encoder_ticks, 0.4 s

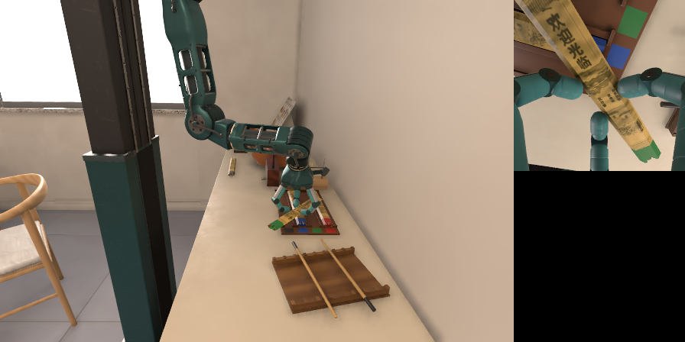R joints 18 1 89 39 -96 83, 382 -27 61, 0 -1 -100, -16 -99 1, 37, tips 0 -26 136, 24 14 137, -22 13 135. Torso joints 833. Base. Camera 292 -753 460, -3 94 -35, 100 4 1
2253,2065,3058,2495,959,2995,37,0,-26,136,24,14,137,-22,13,135,833,0,0,2048

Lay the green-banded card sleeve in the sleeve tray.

2062,2172,2906,2482,918,2871,22,0,-25,134,19,11,135,-20,12,134,833,0,0,2048
